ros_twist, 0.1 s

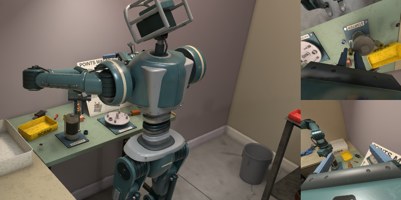R 527 -99 1145, 27 96 -7, 96 -27 6, 110. L 390 156 969, 0 0 -100, 49 87 0, 20. Base. Camera -1000 973 1891, 65 -61 -46, -64 -76 11

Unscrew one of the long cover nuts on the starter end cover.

right_twist: {linear: {x: 0.000, y: 0.000, z: 0.000}, angular: {x: 0.00, y: 0.00, z: 0.00}}
right_gripper: {position: 0.110}
left_twist: {linear: {x: 0.000, y: 0.000, z: 0.000}, angular: {x: 0.00, y: 0.00, z: 0.00}}
left_gripper: {position: 0.000}
cmd_vel: {linear: {x: 0.000, y: 0.000}, angular: {z: 0.00}}
